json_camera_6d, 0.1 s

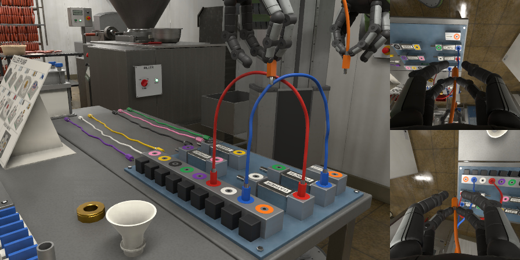R 106 -116 518, 21 97 13, -63 3 77, 23, tips 18 -19 147, 18 19 146, -18 9 146, -18 -10 146. L 322 -160 692, -26 96 6, 63 22 -74, 23, tips 18 20 147, 18 -19 147, -18 -9 146, -18 10 146. Base. Camera 355, 0 -96 -29
{"right": {"position": [0.106, -0.116, 0.518], "rotation": [-0.742, 0.251, -0.621, -0.635, 0.033, 0.772], "gripper": 0.023, "thumb": [0.018, -0.019, 0.147], "index": [0.018, 0.019, 0.146], "middle": [-0.018, 0.009, 0.146], "ring": [-0.018, -0.010, 0.146]}, "left": {"position": [0.322, -0.160, 0.692], "rotation": [0.731, 0.154, 0.665, 0.631, 0.217, -0.745], "gripper": 0.023, "thumb": [0.018, 0.020, 0.147], "index": [0.018, -0.019, 0.147], "middle": [-0.018, -0.009, 0.146], "ring": [-0.018, 0.010, 0.146]}, "base": [0.000, 0.000, 0.000]}

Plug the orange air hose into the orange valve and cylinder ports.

{"right": {"position": [0.107, -0.071, 0.531], "rotation": [-0.738, 0.320, -0.594, -0.635, -0.030, 0.772], "gripper": 0.023, "thumb": [0.018, -0.020, 0.147], "index": [0.018, 0.020, 0.146], "middle": [-0.018, -0.043, 0.095], "ring": [-0.018, 0.042, 0.097]}, "left": {"position": [0.323, -0.118, 0.705], "rotation": [0.730, 0.164, 0.663, 0.629, 0.220, -0.746], "gripper": 0.023, "thumb": [0.018, 0.020, 0.147], "index": [0.018, -0.018, 0.147], "middle": [-0.018, 0.042, 0.097], "ring": [-0.018, -0.041, 0.098]}, "base": [0.000, 0.000, 0.000]}
